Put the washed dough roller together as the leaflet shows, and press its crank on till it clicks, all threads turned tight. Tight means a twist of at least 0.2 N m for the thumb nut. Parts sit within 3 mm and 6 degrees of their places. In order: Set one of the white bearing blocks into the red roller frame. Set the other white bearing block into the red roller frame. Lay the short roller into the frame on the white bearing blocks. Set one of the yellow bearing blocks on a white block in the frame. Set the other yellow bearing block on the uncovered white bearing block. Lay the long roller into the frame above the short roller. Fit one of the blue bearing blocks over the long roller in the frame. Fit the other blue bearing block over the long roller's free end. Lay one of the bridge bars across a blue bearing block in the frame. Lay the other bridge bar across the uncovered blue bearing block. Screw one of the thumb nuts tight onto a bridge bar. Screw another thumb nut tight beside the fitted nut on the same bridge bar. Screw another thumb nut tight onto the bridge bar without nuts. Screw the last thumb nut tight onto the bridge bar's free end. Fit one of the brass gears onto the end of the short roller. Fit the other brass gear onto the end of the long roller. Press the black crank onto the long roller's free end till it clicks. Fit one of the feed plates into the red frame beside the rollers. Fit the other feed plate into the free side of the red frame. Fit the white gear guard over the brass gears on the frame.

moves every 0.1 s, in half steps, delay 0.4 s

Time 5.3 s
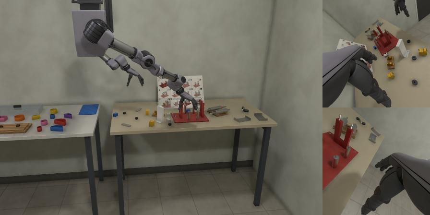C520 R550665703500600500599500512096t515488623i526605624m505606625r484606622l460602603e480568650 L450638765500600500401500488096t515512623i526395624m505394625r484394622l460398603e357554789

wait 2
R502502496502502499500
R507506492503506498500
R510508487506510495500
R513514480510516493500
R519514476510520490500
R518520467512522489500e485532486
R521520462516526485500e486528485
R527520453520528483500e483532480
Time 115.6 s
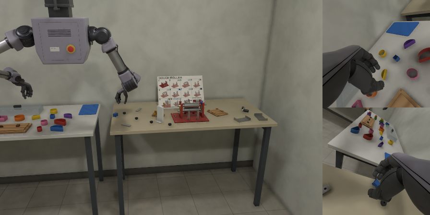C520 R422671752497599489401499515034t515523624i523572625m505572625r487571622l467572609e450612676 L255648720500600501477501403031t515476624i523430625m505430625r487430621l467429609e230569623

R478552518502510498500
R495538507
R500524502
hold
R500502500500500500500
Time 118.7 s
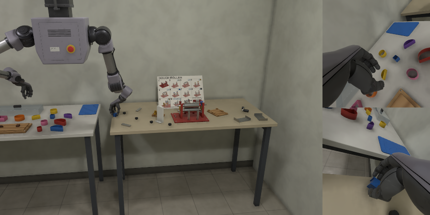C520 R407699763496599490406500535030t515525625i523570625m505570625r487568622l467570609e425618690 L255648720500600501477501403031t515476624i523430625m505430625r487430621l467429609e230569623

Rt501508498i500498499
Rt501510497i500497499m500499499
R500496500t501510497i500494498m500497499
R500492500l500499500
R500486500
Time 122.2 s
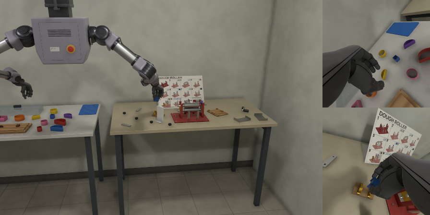C520 R494663761490599505551501586019t515531624i522565625m505564625r488563622l469561609e482587660 L255648720500600501477501403031t515476624i523430625m505430625r487430621l467429609e230569623

R616484489498550498500
R616498487498544498500
R604514488498536498500
R563532491498524498500
R523544495
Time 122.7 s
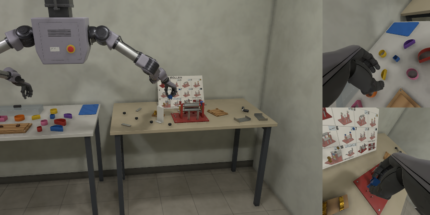C520 R522657759494599509589501546019t515531624i522565625m505564625r488563622l469561609e486582666 L255648720500600501477501403031t515476624i523430625m505430625r487430621l467429609e230569623

R502540496
R496528498
hold
R498506502t502510497i500495499m500497499
hold
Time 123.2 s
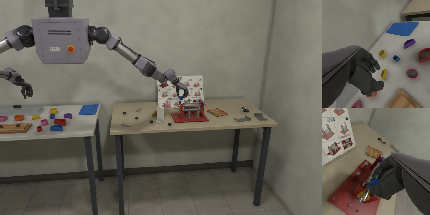C520 R543660757497599510598500522019t515531624i522565625m505564625r488563622l469561609e480588678 L255648720500600501477501403031t515476624i523430625m505430625r487430621l467429609e230569623

hold
R500502498
R500504498
R500508498
R500508500
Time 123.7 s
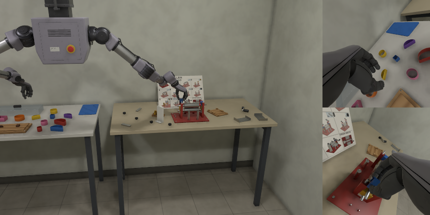C520 R543664757498600510598500522019t516531624i522566625m505564625r488562622l469561609e478591680 L255648720500600501477501403031t515476624i523430625m505430625r487430621l467429609e230569623

R500508500t500509498
R500510500
R500512500
R500510500
R500506500
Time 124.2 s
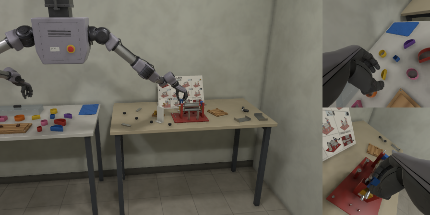C520 R543665757498600509598500522019t516531624i522566625m505564625r488562622l469561609e477592680 L255648720500600501477501403031t515476624i523430625m505430625r487430621l467429609e230569623

hold
hold
hold
R498514500
R498528500
